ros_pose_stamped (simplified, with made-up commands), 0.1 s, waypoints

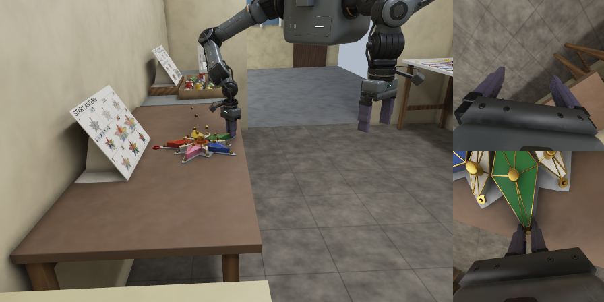R 295 -236 25, 0 0 -100, -2 -100 0, 15. L 300 450 244, 0 0 -100, 100 0 0, 94. Base. Camera 1136 923 545, -53 -75 -39, -81 59 -4
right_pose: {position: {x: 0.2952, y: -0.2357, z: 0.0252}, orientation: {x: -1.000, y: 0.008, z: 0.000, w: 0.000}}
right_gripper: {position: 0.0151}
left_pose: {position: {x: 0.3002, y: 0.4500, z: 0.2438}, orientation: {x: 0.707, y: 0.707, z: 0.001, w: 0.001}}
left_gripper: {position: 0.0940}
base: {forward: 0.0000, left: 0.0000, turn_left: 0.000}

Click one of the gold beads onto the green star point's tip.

right_pose: {position: {x: 0.2952, y: -0.2357, z: 0.0292}, orientation: {x: -1.000, y: 0.013, z: 0.000, w: 0.000}}
right_gripper: {position: 0.0003}
left_pose: {position: {x: 0.3006, y: 0.4504, z: 0.2440}, orientation: {x: 0.706, y: 0.709, z: 0.000, w: 0.003}}
base: {forward: 0.0004, left: -0.0005, turn_left: 0.000}
